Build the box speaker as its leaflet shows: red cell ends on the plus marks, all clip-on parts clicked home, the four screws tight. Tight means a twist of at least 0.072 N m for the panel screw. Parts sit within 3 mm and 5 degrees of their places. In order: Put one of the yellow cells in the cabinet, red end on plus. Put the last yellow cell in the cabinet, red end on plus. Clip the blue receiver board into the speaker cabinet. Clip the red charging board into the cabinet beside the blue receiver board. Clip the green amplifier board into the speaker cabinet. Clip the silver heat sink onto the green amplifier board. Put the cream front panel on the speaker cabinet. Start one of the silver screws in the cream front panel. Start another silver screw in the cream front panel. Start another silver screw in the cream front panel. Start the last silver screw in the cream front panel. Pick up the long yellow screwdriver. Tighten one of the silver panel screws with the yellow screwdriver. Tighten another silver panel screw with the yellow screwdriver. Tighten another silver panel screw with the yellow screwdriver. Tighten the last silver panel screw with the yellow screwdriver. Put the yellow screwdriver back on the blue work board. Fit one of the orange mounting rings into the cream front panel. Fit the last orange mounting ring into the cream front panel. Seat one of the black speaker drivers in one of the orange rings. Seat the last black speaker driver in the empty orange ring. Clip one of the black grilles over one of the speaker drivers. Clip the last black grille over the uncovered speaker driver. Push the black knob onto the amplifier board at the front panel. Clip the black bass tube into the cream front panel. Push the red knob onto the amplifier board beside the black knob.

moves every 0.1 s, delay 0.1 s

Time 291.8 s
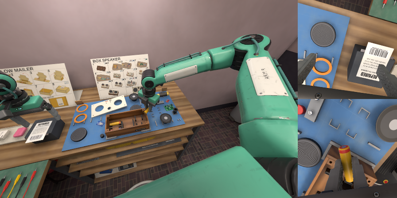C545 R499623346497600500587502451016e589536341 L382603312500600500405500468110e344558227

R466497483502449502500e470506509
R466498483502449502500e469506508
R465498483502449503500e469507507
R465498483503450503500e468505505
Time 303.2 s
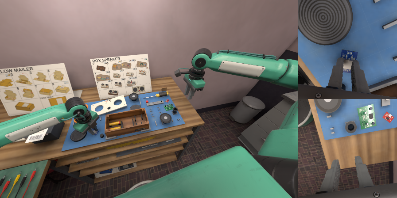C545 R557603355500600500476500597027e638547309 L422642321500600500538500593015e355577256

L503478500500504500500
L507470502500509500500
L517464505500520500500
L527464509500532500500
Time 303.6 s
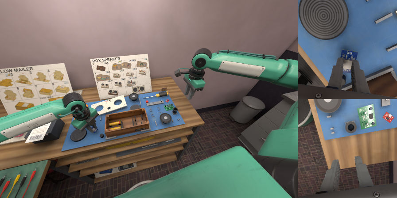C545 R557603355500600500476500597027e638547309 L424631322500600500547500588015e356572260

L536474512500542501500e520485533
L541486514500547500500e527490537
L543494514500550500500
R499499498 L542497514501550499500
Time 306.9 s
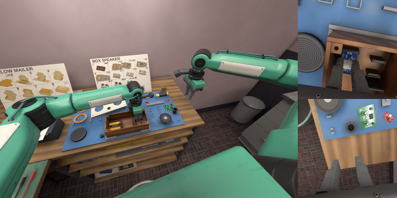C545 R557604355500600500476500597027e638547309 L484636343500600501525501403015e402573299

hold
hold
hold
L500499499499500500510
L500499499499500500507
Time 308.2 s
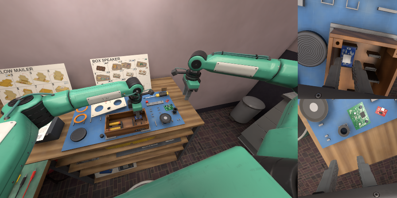C545 R554608359500600500505500600034e636547312 L483628343500600500525500403022e402571300

R485522521500547500500 L473473491
R485523521500548500500 L459481487
R485522521500549500500e478501521 L450487483
R485522521501549500500e478501520 L445489482
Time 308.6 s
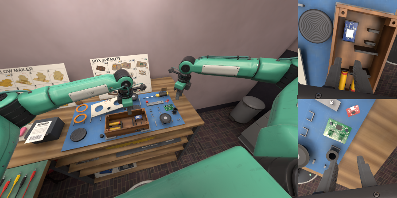C545 R547619369500600500574500567034e625546322 L468618338500600500525500403022e387564292

R485523522501549500500e478502519 L443489482
R485523522500550501500e475505520 L442489481e457492463
R485522521500549501500e477506518 L443490481
R486521520501546500500e477507517 L443489482
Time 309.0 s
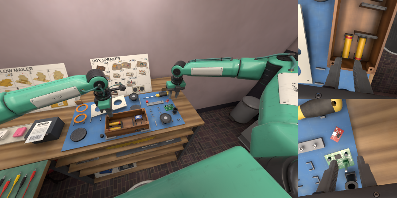C545 R542628378500600500600500509034e618547328 L447614332500600500525500403022e373562281

R487520518501542500500e477508516 L443489482
R490515514500532500500e482507512 L442489481
R494508508500521500500e487503508 L443490481
R497503503501510500500 L444489482500500500500
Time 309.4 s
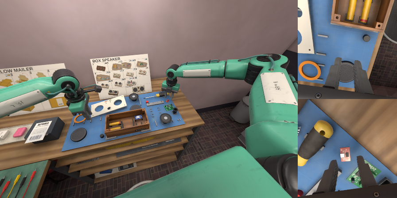C545 R537637385500600499589499454034e609550335 L419609323500600500525500403022e354559257

L444489482
L445489482
L446490483499500500500
L452491485
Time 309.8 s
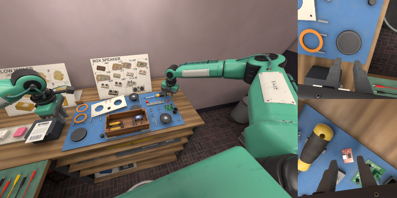C545 R537637386500600500587500451034e609550335 L398605317500600500525500403022e347558242

L461492487
L472494491
L482496494
L492498497
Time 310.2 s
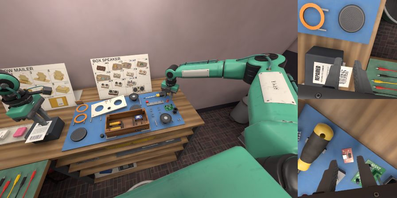C545 R537637386500600500587500452034e609550335 L383603312500600500524500403022e344558228

hold
L500499499
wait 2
L501499499
R502499500 L502499499
Le501496503
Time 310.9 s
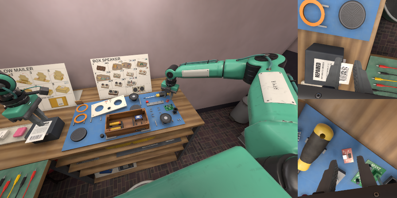C545 R537637386500600500587500452034e609550335 L382602312500600500525500403022e343558227

hold
L501499499
hold
hold
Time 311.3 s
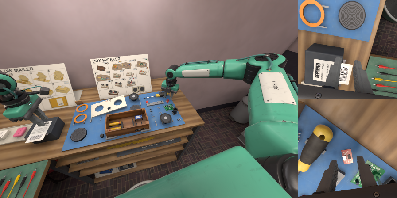C545 R537637386500600500587500452034e609550335 L382603312500600500525500403022e343557227

R500502499
R500506498
R500511498500501501500
R500514499
R500512499
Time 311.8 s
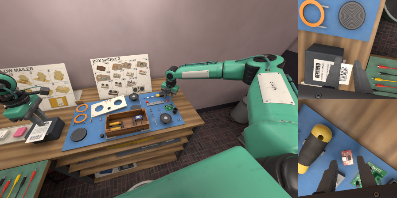C545 R537640386500600500587500451034e609552336 L382603312500600500525500403022e343557227

R500508498
hold
R501501499
R501499500500500500466
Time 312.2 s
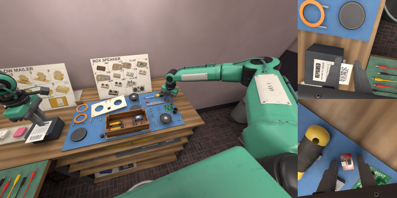C545 R537644386499600500587501451034e608553336 L382603312500600500525499403022e343557227

hold
R500500499
hold
hold
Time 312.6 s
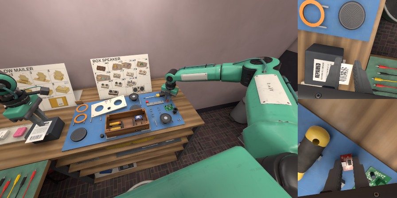C545 R537644386500600500587500451019e608553336 L382603312500600500525500403022e343557227

hold
R500494499
R499487498500498500500
R495479493500492500500
R488474485500484500500
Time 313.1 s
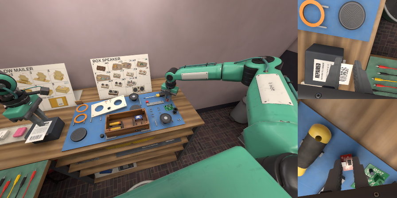C545 R536639385500600500589500455019e609551335 L382603312500600499525499403022e343557227

R478473474500471500500e495486501
R469477465500459500500e490487504
R464482459500452499500e485491507
R463487457500450500500e483493508
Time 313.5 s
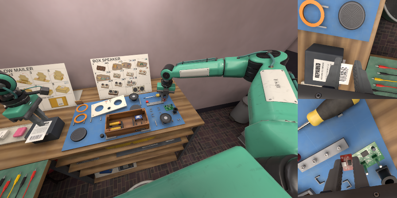C545 R524629371500600500600500509019e606546336 L382603312500600500525500403022e343557228

R463490457500449500500e480494509
R462489457500449500500e474496511
R462490457500449500500e470496512
R463492457499449500500e467496512
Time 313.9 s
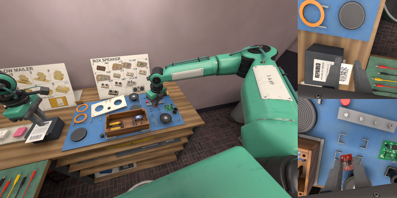C545 R509625355500600501572500569019e599544339 L382602312500600499525499403022e343557228

R462494457499449500500e463497512
R463495457500449500500e461498511
R467499462500455500500e464501510
R473504469500463501500e468502507
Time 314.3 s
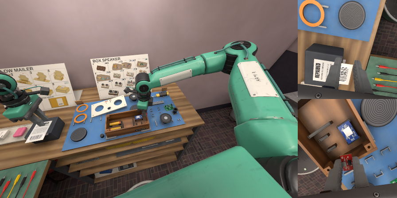C545 R492624336500600500498500600019e581542345 L382603312500600500525499403022e344557228

R484516481500477501500e478510506
R494525491500490500500e487516505
R500524498e492513503
R501516500e498511502
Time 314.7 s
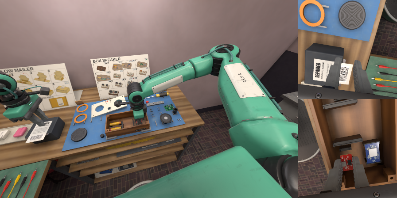C545 R487632330500600500476500597019e574546347 L382603312500600499525499403022e344557228

R501506500e500506501
R501502499e501502501
hold
hold
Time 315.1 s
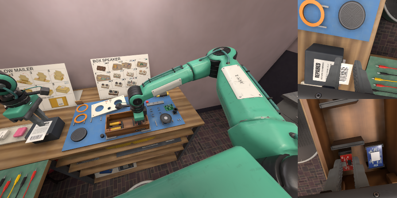C545 R487635330500600500476500597019e574548347 L382603312500600500525500403022e344557228

hold
hold
hold
R501499500
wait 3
R502503498500499500500
R503507498
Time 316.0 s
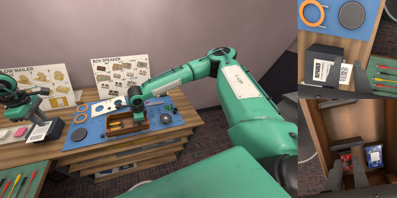C545 R487635331500600500476500597019e573549347 L382603312500600500525500403022e344557228

R503509498
R502509499
R501508499
R501509499 L501499500
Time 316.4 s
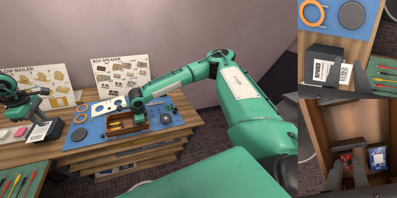C545 R488638330500600500476500597019e573550347 L382603312500600500525500403022e344557228

R501510499
hold
hold
R502503500
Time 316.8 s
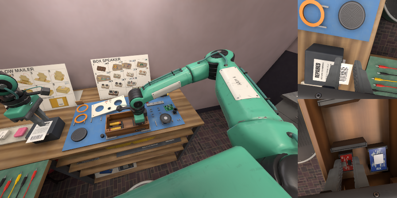C545 R487638331500600500476500597019e573551348 L382603312500600500525500403022e343557228

R502499499
R502498499
hold
hold
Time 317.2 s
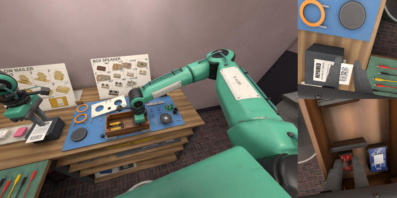C545 R488638330500600500476500597019e574550347 L382603312500600499525499403022e344557228

hold
hold
R501499500500500500510
R501499500500500500506
R501499501
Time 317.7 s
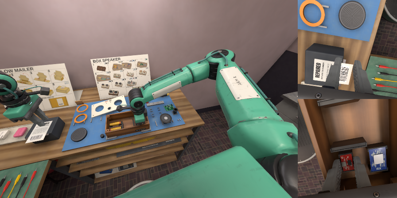C545 R488638330500600500476500597025e574551347 L382603312500600500525500403022e344557227

hold
hold
R501495500
R501488500
R501478499e503486498
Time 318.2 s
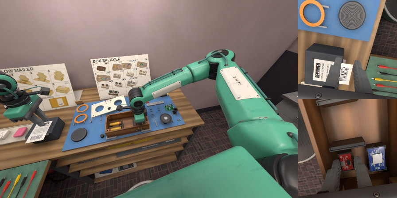C545 R488637331500600500476500597025e574550347 L382603312500600500525500403022e344557228

R503470500500501500500e506483497
R510469505500507500500e514484495
R519476512500515500531e522487493
R532489520500525500500
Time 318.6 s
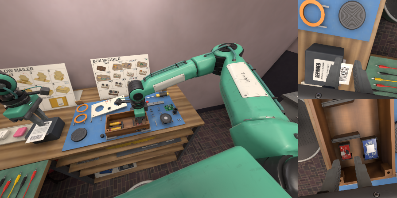C545 R489626332500600500480500598025e578543346 L382603312500600500525500403022e344557228

R541499528500533500500
R546504532500537500500
R547506532500538500500e543505485
R546507531500537500500e540505484
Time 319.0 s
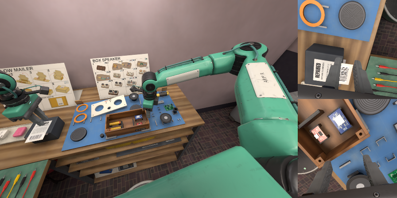C545 R505624343500600500525500597056e594543341 L382602312500600500525500403022e344557228

R545508531500537500500e535506484
R546509531500538500500e533507483
R544509530500536500500
R539508526500531500500
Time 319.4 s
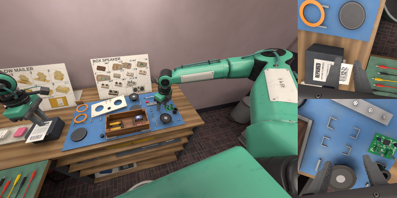C545 R524628357499600499572501569056e611545334 L382603312500600500525500403022e343557228

R532506521500525500500
R522503515501518499500
R513502508501511499500
R505501503500505500500
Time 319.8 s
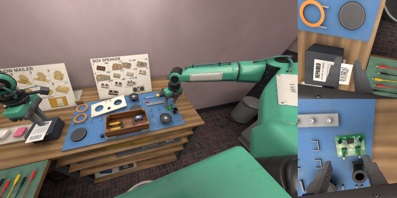C545 R538631366499600500593501536056e619548329 L382602312500600500525500403022e343557228

hold
R500499499
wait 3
R500499499
hold
R499499499
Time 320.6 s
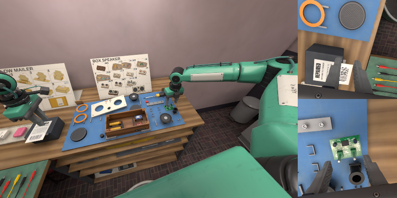C545 R539631367500600500595501532056e620549328 L382602312500600500525500403022e343557228

hold
R500499499
hold
R501502499
R501508499
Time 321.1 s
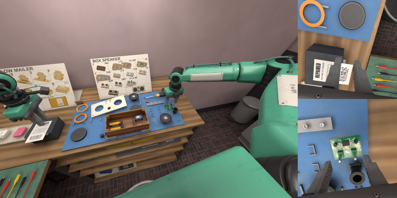C545 R539631367499600500595501532056e619549328 L382602312500600500525500403022e343557228

R501515499e495503504
R500522499501500499500
R500522499
R501518499
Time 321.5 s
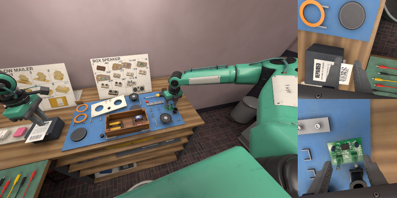C545 R539640367501600500595499532056e618551330 L382602312500600500525499403022e343557228

R501511499
hold
R500500499
R500499499500501500460
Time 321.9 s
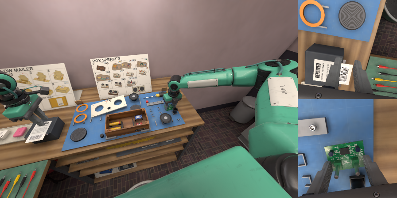C545 R539643367501600500595499532056e617553330 L382602312500600500525500403022e343557228

R500499499500501500460
R500499499500500500460
R501500499500500500490
R501499499500500500490
R501499499500500500490
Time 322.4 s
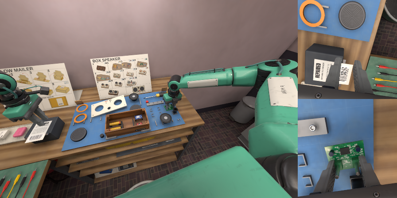C545 R539643367501600500595499532041e617553330 L382602312500600500525500403022e343557228

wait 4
R500494500
R500488500
R500477499
R499469498e502486497
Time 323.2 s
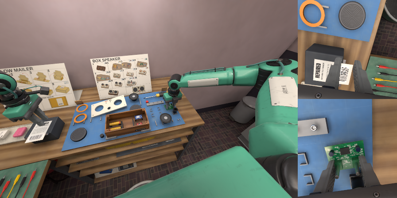C545 R539640367501600500595499532041e618551329 L382602312500600499525499403022e343557228

R492467494
R483471488
R470480481500501500500
R459489474
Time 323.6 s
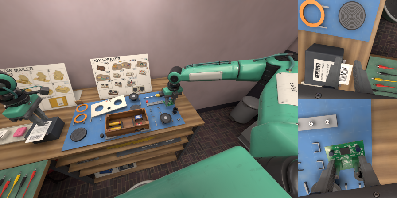C545 R534627364501600500595499531041e615546331 L382602312500600500525500403022e343557228

R454493471500501500500e465492520
R453494470500502500500e461490520
R453494470e459492519
R452495469500502501500e456495518
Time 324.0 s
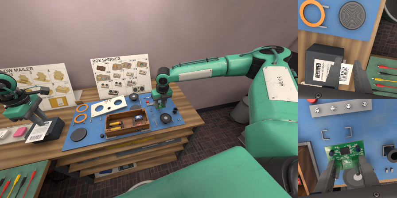C545 R517625353501600501596499529041e604543337 L382603312500600499525499403022e343557228

R452497469e452497517
R452497469500501500500e450497515
R452497470500502500500e447496512
R453497471
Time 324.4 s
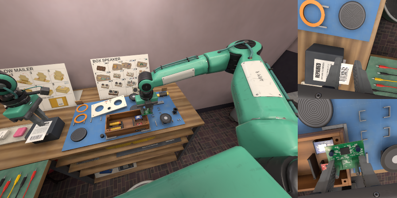C545 R496623340501600501596499527041e584540344 L382603312500600499525499403022e344557228

R456497472500501501500
R462499475500501501500
R471507481
R482516488500501500500e474508502
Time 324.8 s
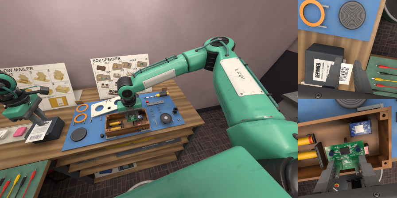C545 R475622328501600501597499525041e560540347 L382602312500600500525500403022e344557228

R492518494
R498513498
R501506499500500501500
hold
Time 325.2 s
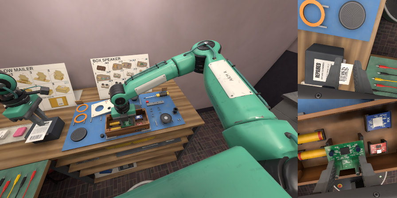C545 R472629325501600501597499524041e556543347 L382602312500600500525499403022e344557228

R502499500
hold
hold
hold
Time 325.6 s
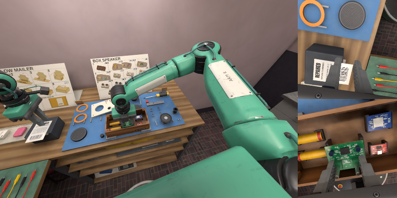C545 R472630325501600500597499524041e557543347 L382602312500600500525500403022e344557228

hold
R502499500
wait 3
R501504498
R501508498
